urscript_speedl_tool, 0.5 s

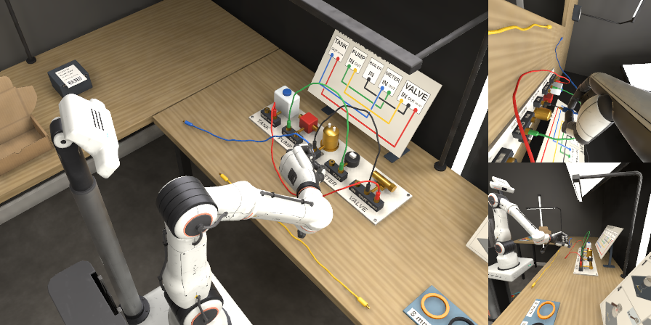R 170 1221 1077, 56 38 74, -76 -13 64, 0, tips 25 55 154, 26 80 156, 9 64 89, -14 61 79, -31 59 72. Base. Camera 1373, -2 75 66, 100 3 0

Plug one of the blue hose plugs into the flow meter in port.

speedl(in_tool([-0.056, 0.004, 0.152, 0.73, -0.25, 0.18]), a=5)
rq_move(255)
set_thumb([0.000, 0.000, 0.000])
set_index([0.000, 0.000, 0.000])
set_middle([0.000, 0.000, 0.000])
set_ring([0.000, 0.000, 0.000])
set_little([0.000, 0.000, 0.000])
set_base([0.000, 0.000, 0.000])
